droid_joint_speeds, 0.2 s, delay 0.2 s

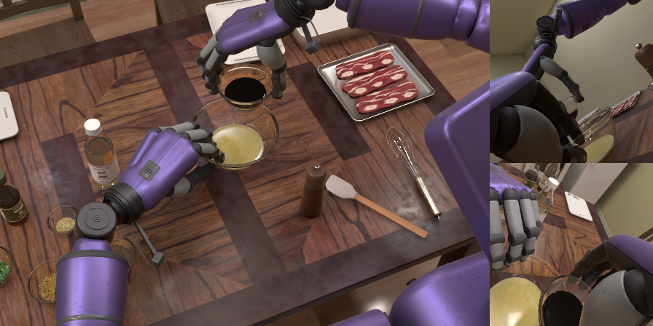R joints 89 3 -81 57 86 -58 -8, 905 151 169, -2 0 -100, 49 87 -1, 126, tips 27 7 218, 37 158 219, 7 160 219, -22 155 213, -46 152 192. L joints 21 43 -18 95 120 -45 -74, 780 285 87, 37 -64 -67, -34 58 -74, 2, tips 27 -66 218, 37 -97 220, 7 -92 219, -22 -104 213, -48 -93 191. Torso joints 405. Camera -104 537 1306, 56 -21 -80, -35 -94 0

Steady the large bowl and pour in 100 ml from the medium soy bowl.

[0.01, 0.00, -0.01, -0.01, 0.02, 0.00, 0.00, 0.34, 0.000, 0.000, 0.000, 0.000, 0.000, 0.000, 0.000, 0.000, 0.000, 0.000, 0.000, 0.000, 0.000, 0.000, 0.000, 0.01, 0.00, 0.00, 0.00, 0.00, 0.00, 0.01, 1.00, -0.001, -0.004, 0.000, 0.000, 0.000, 0.000, 0.000, 0.000, 0.000, 0.000, 0.000, 0.000, 0.000, 0.000, 0.000, -0.006]
